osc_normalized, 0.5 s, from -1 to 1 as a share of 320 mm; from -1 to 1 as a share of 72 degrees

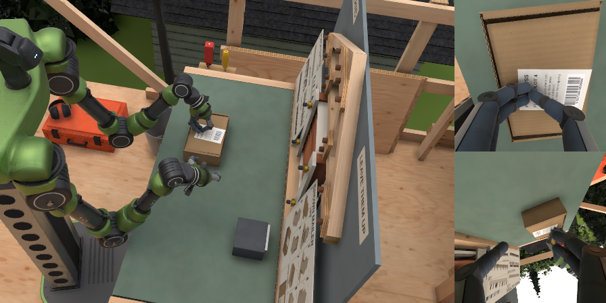R 546 -34 185, 29 69 -66, -84 52 17, 70, tips 0 -44 146, 12 43 147, -12 43 147. L 558 213 103, 3 -1 -100, 87 -49 3, 0, tips 0 6 141, 12 -8 144, -12 -8 144. Base. Camera 415 -909 1472, 14 58 -80, 99 -14 6

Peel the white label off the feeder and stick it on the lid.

[0.003, 0.003, -0.001, 0.000, 0.000, 0.000, -0.12, 0.000, 0.000, 0.000, 0.000, 0.000, 0.000, 0.000, 0.000, 0.000, 0.000, 0.000, 0.000, 0.000, 0.000, 0.000, 0.67, 0.000, 0.045, 0.015, 0.000, -0.040, 0.012, 0.000, -0.040, 0.013, 0.000, 0.000, 0.000]
